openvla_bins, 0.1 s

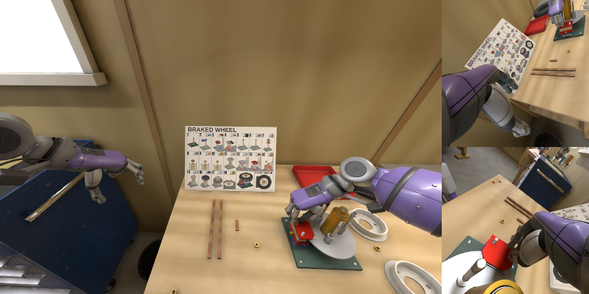R 255 235 481, 0 84 54, -100 -2 4, 4, tips 15 38 124, 24 58 126, 6 56 125, -10 40 60. L -263 111 390, 0 84 54, -72 38 -58, 75, tips 15 -2 125, 24 -92 126, 7 -92 126, -10 -40 66. Base. Head 1 33. Camera 1373, 0 -84 -54

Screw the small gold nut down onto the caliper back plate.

128 128 128 127 158 148 0 128 128 128 128 128 128 128 128 128 128 128 128 128 128 128 128 128 128 197 128 128 128 128 128 128 128 128 128 128 128 128 128 128 128 128 128
